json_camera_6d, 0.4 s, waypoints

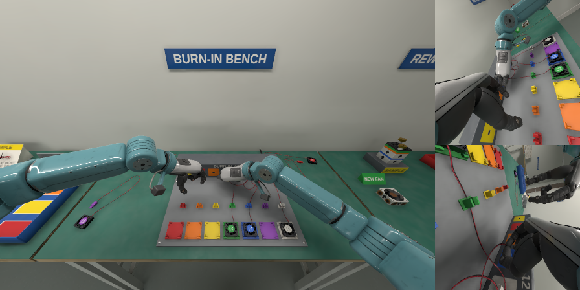R 44 140 625, -6 29 95, -100 -6 -5, 0, tips 18 39 104, 19 52 106, 6 43 73. L -83 143 508, 3 79 62, -82 37 -44, 34, tips 15 -13 125, 15 -80 125, 6 -44 74. Base. Head 0 37. Camera 517, 0 -80 -60
{"right": {"position": [0.044, 0.140, 0.625], "rotation": [-0.044, 0.954, -0.296, -0.997, -0.060, -0.046], "gripper": 0.000, "thumb": [0.018, 0.039, 0.104], "index": [0.019, 0.052, 0.106], "middle": [0.006, 0.043, 0.073]}, "left": {"position": [-0.083, 0.143, 0.508], "rotation": [0.573, 0.492, -0.655, -0.819, 0.372, -0.436], "gripper": 0.034, "thumb": [0.015, -0.013, 0.125], "index": [0.015, -0.080, 0.125], "middle": [0.006, -0.044, 0.074]}, "base": [0.000, 0.000, 0.000], "head": [0.002, 0.643]}

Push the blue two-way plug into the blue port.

{"right": {"position": [0.045, 0.133, 0.634], "rotation": [-0.044, 0.954, -0.296, -0.997, -0.060, -0.047], "gripper": 0.000, "thumb": [0.018, 0.038, 0.107], "index": [0.018, 0.057, 0.109], "middle": [0.006, 0.043, 0.075]}, "left": {"position": [-0.083, 0.143, 0.508], "rotation": [0.573, 0.492, -0.655, -0.819, 0.372, -0.436], "gripper": 0.034, "thumb": [0.015, -0.013, 0.125], "index": [0.015, -0.080, 0.125], "middle": [0.006, -0.043, 0.074]}, "base": [0.000, 0.000, 0.000], "head": [0.002, 0.643]}
